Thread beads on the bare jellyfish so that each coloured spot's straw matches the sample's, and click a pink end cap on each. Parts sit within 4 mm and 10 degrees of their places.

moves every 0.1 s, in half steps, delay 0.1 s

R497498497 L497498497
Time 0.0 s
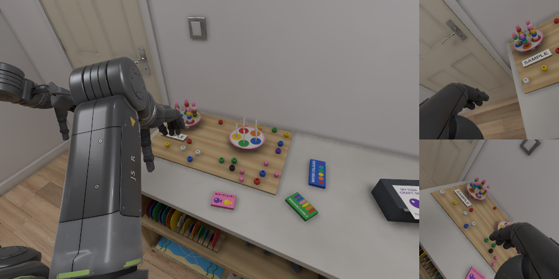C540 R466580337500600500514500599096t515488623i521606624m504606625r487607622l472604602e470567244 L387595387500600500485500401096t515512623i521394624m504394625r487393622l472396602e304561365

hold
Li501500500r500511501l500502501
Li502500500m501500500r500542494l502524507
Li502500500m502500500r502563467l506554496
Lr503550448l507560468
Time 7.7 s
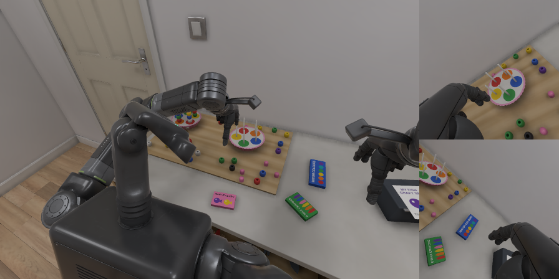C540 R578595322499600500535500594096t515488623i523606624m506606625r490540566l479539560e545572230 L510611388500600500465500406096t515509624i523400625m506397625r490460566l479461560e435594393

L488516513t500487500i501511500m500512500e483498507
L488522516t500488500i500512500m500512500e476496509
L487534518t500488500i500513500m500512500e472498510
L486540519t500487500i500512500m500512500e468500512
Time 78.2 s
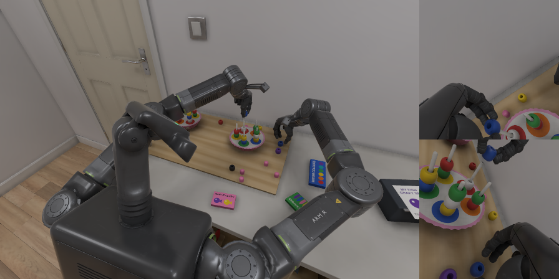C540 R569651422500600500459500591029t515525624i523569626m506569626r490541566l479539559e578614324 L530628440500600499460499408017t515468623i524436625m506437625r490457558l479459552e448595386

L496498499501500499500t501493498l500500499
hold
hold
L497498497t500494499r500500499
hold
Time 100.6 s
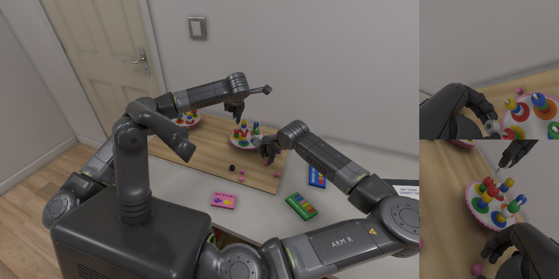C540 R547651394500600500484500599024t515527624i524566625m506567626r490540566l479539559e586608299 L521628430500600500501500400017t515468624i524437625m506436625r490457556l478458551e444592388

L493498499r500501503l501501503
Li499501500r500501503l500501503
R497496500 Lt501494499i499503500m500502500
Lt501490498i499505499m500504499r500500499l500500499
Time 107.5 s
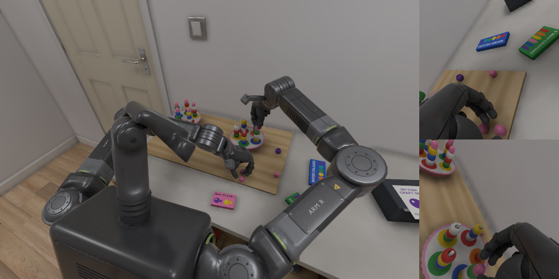C540 R540628421500600500484500599020t515529625i524564626m506564625r490540564l479540558e573596325 L519651375500600500407500464025t515473624i524433626m506433626r490460566l478461559e424605401

Rl500499501
Ri499500499
hold
Rl501500501
R497496497
hold
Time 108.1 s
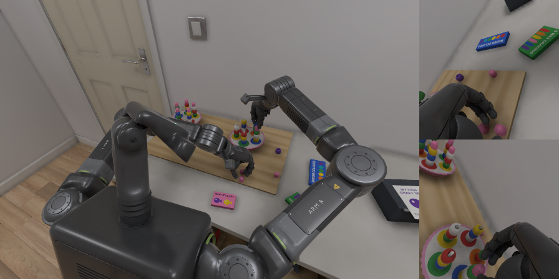C540 R540628421500600500484500599020t515529625i523564625m506564625r490540566l479539559e573596326 L519651376500600500407500464025t515473624i524433626m506433626r490460566l478461559e424605401

R496496499
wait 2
Rt500504500i500499500m500497500 L500500500
R499498499t500506500i500496500m500495500 L501506501
Rt500506500m500495500 L501516501
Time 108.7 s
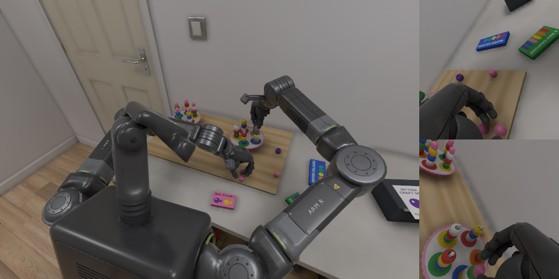C540 R540628421500600500484500599019t515530625i523564625m506563625r490540566l479539560e573596326 L519652376500600500407500464025t515473624i524433626m506433626r490460566l478461559e424605401

Rt500506500i500496500m500495500 L499522499
R497500497i500496500 L497520497
R497500497i500496500 L497516500
R499502499t500503499i500499500m500498499 L497510500
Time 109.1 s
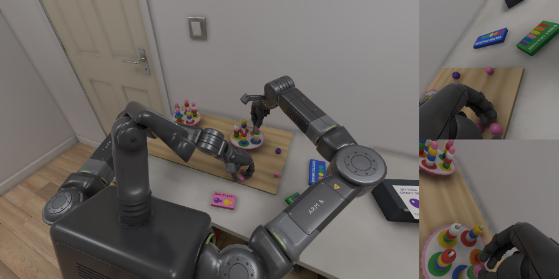C540 R540628421500600500484500599006t515537625i523559625m506557625r490540566l479539560e573597326 L520656376500600500407500464025t515473624i524433626m506433626r490460566l478461559e424608401

R499506499t500500499i500498500m500499500
R499512499t500499500
R497518497
R497522497
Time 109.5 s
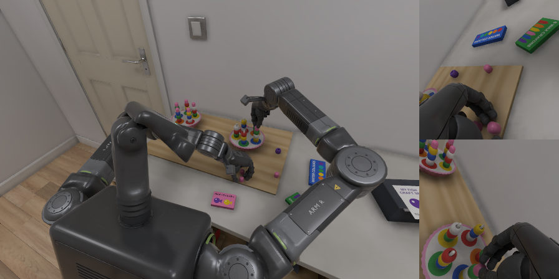C540 R540629421500600501484499599003t516538624i523556625m506556625r490540566l479539560e574597325 L520657376500600500407500464025t515473624i524433626m506433626r490460566l478461559e424609401

R499524499
R499526499i500499500
R499528499496500499500t500501500
hold
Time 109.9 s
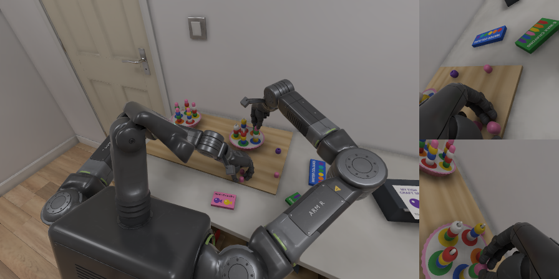C540 R540630421500600502484498599005t515537625i524556625m506557626r490540566l479539560e574598325 L519657376500600500407500464025t515473624i524433626m506433626r490460566l478461559e424609401

hold
Rt501502500
hold
Rt501503500 L501496501
hold
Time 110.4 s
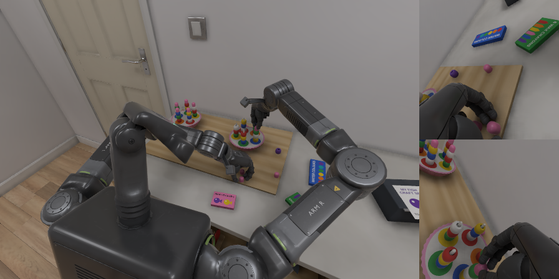C540 R540630421500600502484498599005t514536625i524556625m506556625r490540566l479539560e574598326 L520658376500600500407500464025t515473624i524433626m506433626r490460566l478461559e424610401

Rt501504499
Rm500498499 L497496500
hold
R498524496t502501499i500502500m500501499 Lt500497500i500504500m500504500
R498510496t502495500i501509501m501508500 Lt500495500i500506500m500506500
R500492497t502491500i501513501m501511500 L500500500
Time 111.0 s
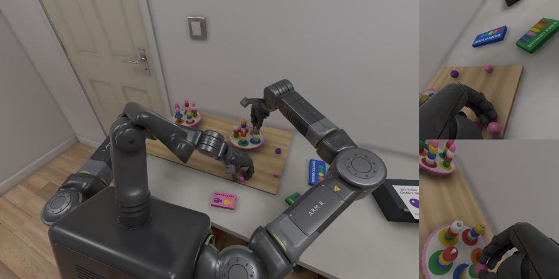C540 R540631421500600501484499599006t515537624i524557625m506558625r490540566l479539560e574598326 L520657376500600500407500464021t515471624i524435626m506435626r490460566l478461559e424609401

R508468497499504499500t502489500i500512500m501512500 Lt500499500i500502499m500502499
R521444492501510499500t500494499i499505499m500504500 Lt500494499i500504499m500504499r500500499l501500499
R535450478500520500500t499498500i499499499e504476480 Lt501489497i499506498m500506498r500500497l501500497
R549466469500528500500e511480467 L496494499t501486496i499508498m500507497
